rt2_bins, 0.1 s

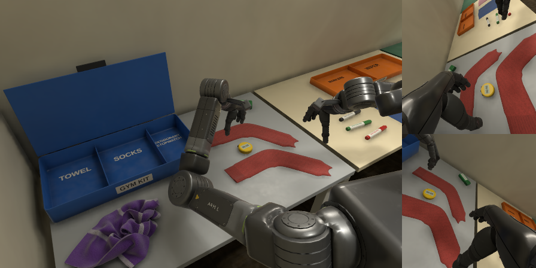R 471 -85 191, 0 0 -100, 100 0 0, 96, tips 15 -12 123, 21 106 124, 4 106 125, -13 107 122, -28 104 102. L 597 158 158, 0 0 -100, -64 77 0, 73, tips 15 -3 125, 21 -91 126, 4 -91 125, -12 -92 122, -28 -94 108. Base. Camera -150 439 777, 75 -16 -64, -23 -97 -3

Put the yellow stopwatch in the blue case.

0 128 128 128 128 128 128 0 128 128 128 128 128 128 128 128 128 128 128 128 128 128 128 131 119 128 128 129 115 59 128 128 128 128 128 128 128 128 128 128 128 128 128 128 128 128 128 128
